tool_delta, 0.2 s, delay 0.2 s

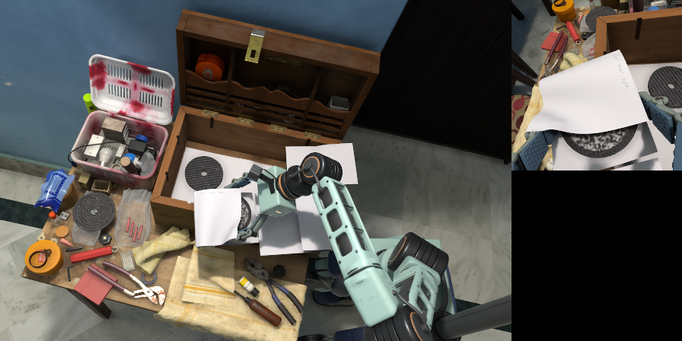R 58 1067 414, -61 79 -5, -7 0 100, 114. Camera 1240, 10 89 44, 99 -11 0

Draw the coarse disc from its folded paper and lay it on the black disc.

R500500500500500500490
